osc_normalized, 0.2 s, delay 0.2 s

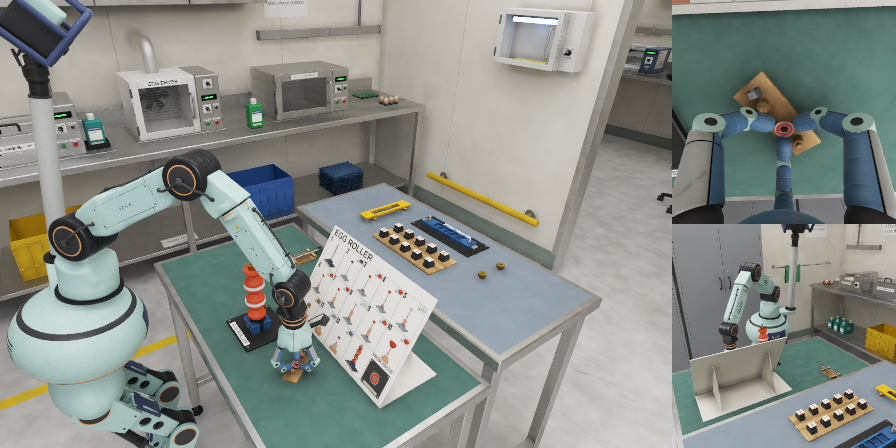R 345 -422 8, 1 -1 -100, -53 -85 0, 23, tips 0 -20 132, 17 10 133, -17 10 133. Base. Camera -50 -1179 902, 49 72 -48, 83 -56 1

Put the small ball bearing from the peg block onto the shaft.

[0.000, 0.000, -0.002, 0.000, 0.000, 0.000, 0.96, 0.000, -0.013, -0.006, 0.006, 0.001, -0.009, -0.006, 0.005, -0.008, 0.000, 0.000, 0.000]
